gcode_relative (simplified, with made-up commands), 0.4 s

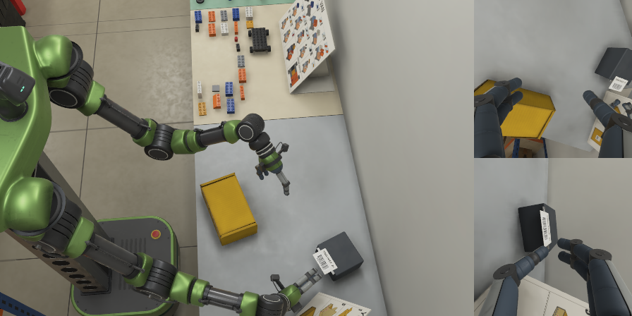R 782 -296 906, 79 56 -24, 23 9 97, 14, tips 0 -16 145, 12 15 146, -12 15 146. L 685 15 976, 14 -22 -97, 59 -76 26, 95, tips 0 56 145, 12 -55 146, -12 -55 147. Base. Camera 544 -686 2419, 1 49 -87, 100 -7 -3

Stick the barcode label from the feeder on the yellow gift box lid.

T1 G91 G1 X11.1 Y6.5 Z-22.4 A3.8 B-9.8 C0.3 S14.1
T2 G91 G1 X0.0 Y0.0 Z0.0 A0.0 B0.0 C0.0 S94.6
